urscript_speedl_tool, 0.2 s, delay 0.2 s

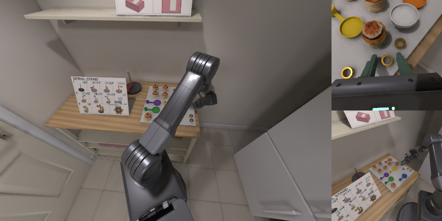R 216 707 660, -42 74 52, 77 0 63, 43. Base. Head -24 50. Camera 1578, 0 77 64, 100 0 0

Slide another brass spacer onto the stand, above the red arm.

speedl(in_tool([-0.002, 0.002, -0.002, 0.00, 0.00, 0.00]), a=5)
rq_move(248)
set_base([0.000, 0.000, 0.00])
set_head([0.00, 0.00])
